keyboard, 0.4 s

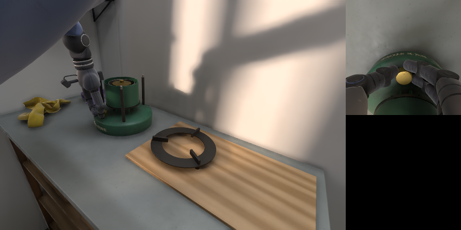R -274 317 619, 11 99 8, -60 0 80, 16, tips 0 -20 176, 15 9 174, -15 26 178. Camera 1239, 3 45 89, 100 -6 0

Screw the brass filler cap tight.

> q1 z4 thumb 0 -16 6 index 0 3 0 middle 0 19 5
